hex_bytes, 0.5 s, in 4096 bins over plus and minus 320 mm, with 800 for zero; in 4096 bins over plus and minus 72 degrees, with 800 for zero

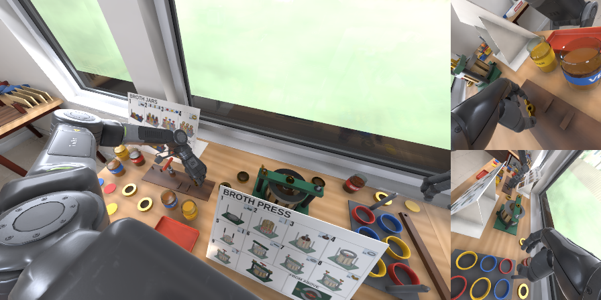R 553 394 178, 0 100 0, -77 0 64, 31, tips 15 23 124, 23 69 125, 7 70 125, -10 40 66, -21 39 59. L -136 654 387, 0 100 0, -72 0 69, 26, tips 15 -18 125, 15 -74 126, 6 -43 74, -10 -40 66, -21 -39 59. Base. Head 27 48. Camera 687, 0 75 67, 100 0 0

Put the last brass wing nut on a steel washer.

800800800800800800AE18008008008008008008008008008008008008008008007F47EC7988067FD7DCE678077CA7F38068367F38008007E08007FD7E58047FA7E5800800800800800
